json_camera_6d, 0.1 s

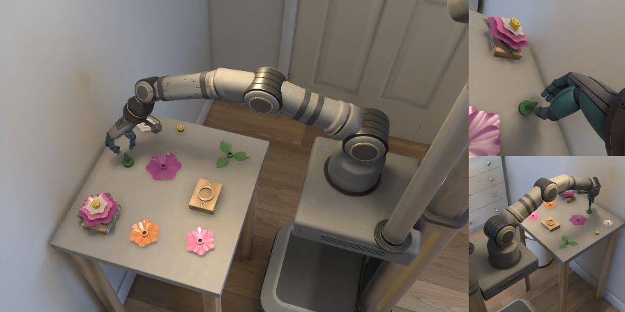R -311 -23 1326, 0 59 81, -95 24 -18, 24, tips 13 21 105, 17 58 105, 3 58 105. Base. Camera 1131, 0 -59 -81
{"arm": {"position": [-0.311, -0.023, 1.326], "rotation": [0.303, 0.771, -0.561, -0.953, 0.245, -0.178], "gripper": 0.024, "thumb": [0.013, 0.021, 0.105], "index": [0.017, 0.058, 0.105], "middle": [0.003, 0.058, 0.105]}, "base": [0.000, 0.000, 0.000]}

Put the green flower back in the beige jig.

{"arm": {"position": [-0.313, -0.007, 1.342], "rotation": [0.303, 0.771, -0.561, -0.953, 0.245, -0.178], "gripper": 0.015, "thumb": [0.013, 0.026, 0.104], "index": [0.017, 0.056, 0.105], "middle": [0.003, 0.057, 0.105]}, "base": [0.000, 0.000, 0.000]}
